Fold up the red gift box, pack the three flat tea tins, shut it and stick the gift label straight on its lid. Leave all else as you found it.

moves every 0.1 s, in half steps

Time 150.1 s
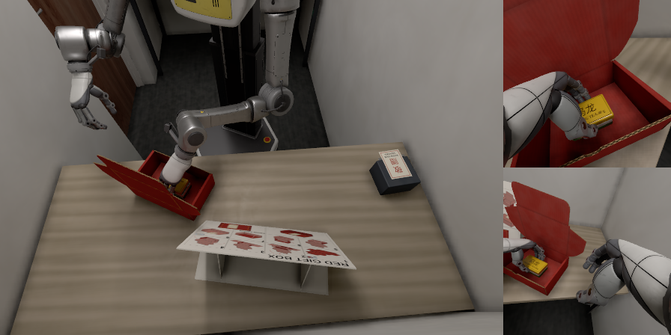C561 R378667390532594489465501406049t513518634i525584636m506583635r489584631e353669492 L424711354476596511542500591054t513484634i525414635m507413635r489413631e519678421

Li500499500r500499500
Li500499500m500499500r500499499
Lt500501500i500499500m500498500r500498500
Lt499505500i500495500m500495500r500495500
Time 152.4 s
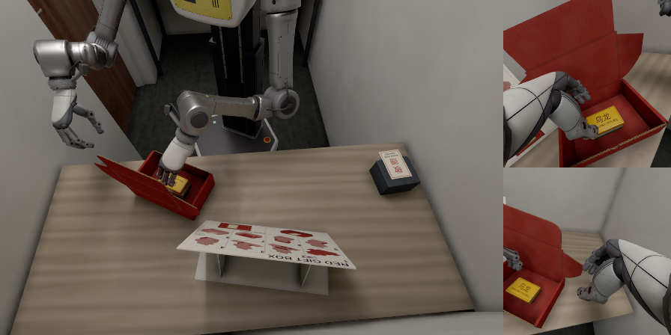C561 R376662364534593488461502408036t514525634i524577636m506578635r489578631e354662468 L433686353476597510541501591054t513484634i525414635m507413636r489413631e524674414

R512508413i500496500m500495500r500496500 L584418488500500496500t501496500i500505500m500505500r500505500e547474466
R516528433497504499500t500506499i500495499m500498500r500497500 L584428472t500499500i500501500m500501500r500505500
R511524463t501516496i499490498m500496499 L574432448503500501500t500493499i500504499m500502499r500504500
R506510489t500500501i501500500m500498500 L559438427504500505500t500499500i500502500m500503500r500501500
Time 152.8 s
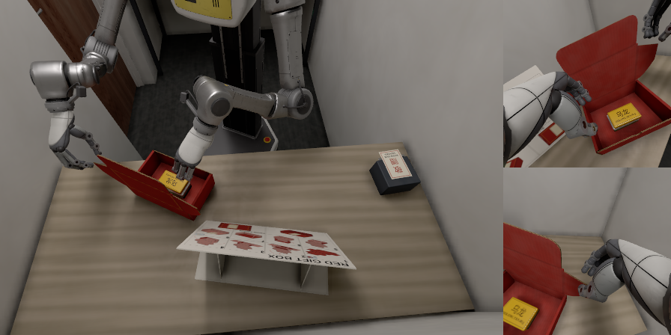C561 R379665350535593487459503409023t516533633i524570635m506574635r489574631e359659458 L450670347477597510541500591046t514480634i525418635m507417635r489419631e534668407

R501502502t499496501m500499500 L540446413505500507500t501496500i500504500m500505500r500504500
Ri501505501 L525454408506500509500t500497501i500503501r500504500
L517464404506500510500i500504500m500505500r500504500
Rt500499500 L510478407505500511500t501496500i500504500m500505500r500504500
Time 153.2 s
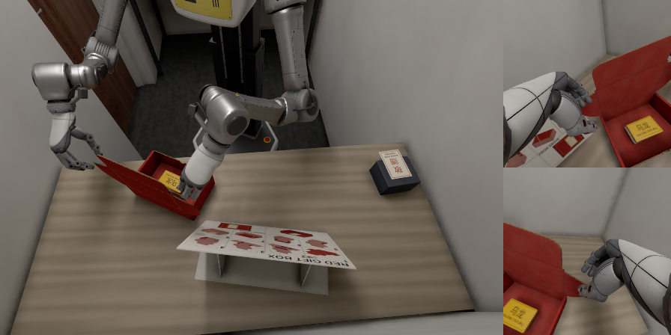C561 R379665349535593486459502409027t515529634i525572635m506573635r489573631e359659458 L456661328471595515541498591037t514476634i525423635m507422635r489423631e535659396

L500508425504498509500t501496500i500505500m500505500
L489536451501498508500t500495499i500502500m500501500
L487532479t500499500m500501500
Lt500499500i500501500m500501500
